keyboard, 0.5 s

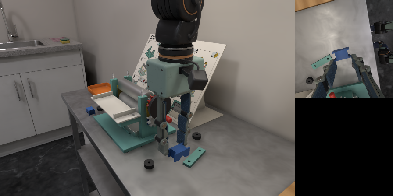R 52 267 378, 1 100 0, -83 1 -55, 41. Base. Camera 1171, -1 40 92, 100 2 0

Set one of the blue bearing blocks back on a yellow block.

> a14 r93 w63 x2
